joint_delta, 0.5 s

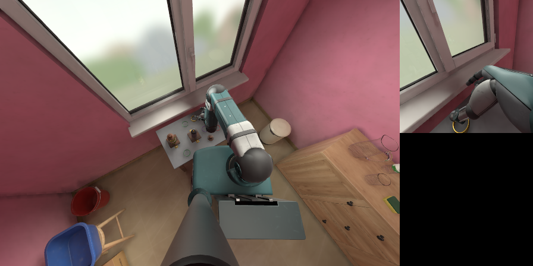R joints -17 95 92 -69 66, 560 190 152, 40 70 -59, 87 -50 0, 50, tips 15 3 125, 15 92 125, 6 44 74. Torso joints 922. Camera -4 174 1128, 36 0 -93, 1 -100 0

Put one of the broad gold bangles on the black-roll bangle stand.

R500494507499500499i500499500m500500500 T449
